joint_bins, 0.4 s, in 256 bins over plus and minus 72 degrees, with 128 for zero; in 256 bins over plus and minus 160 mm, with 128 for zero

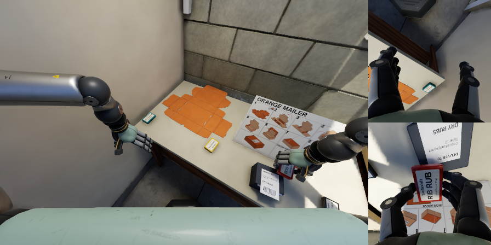R joints 104 99 -113 131 -83 -14 66, 314 -468 932, 8 -8 -99, 57 82 -2, 51, tips 0 -36 145, 23 33 146, 0 33 146, -23 33 147. L joints 116 51 -121 133 -71 5 79, 393 232 983, -1 -1 -100, -2 100 -1, 126, tips 0 76 145, 23 -74 147, 0 -74 147, -23 -74 147. Torso joints 775. Base. Head 0 52. Camera 129 -1 1495, 62 0 -79, 0 -100 0

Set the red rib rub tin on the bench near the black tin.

88 144 157 106 143 141 85 73 128 128 128 128 128 128 128 128 128 128 128 128 127 128 128 128 128 128 128 255 128 128 128 128 128 128 128 128 128 128 128 128 129 128 128 128 128 128
